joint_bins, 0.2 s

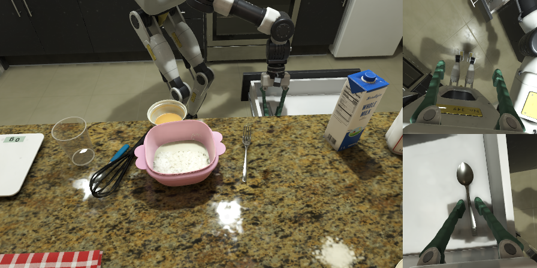R joints 106 -1 -109 38 -67 -13 -3, 740 -184 779, 24 -24 -94, -71 -71 0, 26. L joints 170 2 -85 100 -84 51 -166, 354 -23 1292, 0 0 -100, 0 -100 0, 124. Torso joints 443. Camera 1131 -973 1564, -48 49 -73, 73 69 -2

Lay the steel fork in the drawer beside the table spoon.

128 128 128 128 128 128 128 67 128 128 128 128 128 128 128 255 128
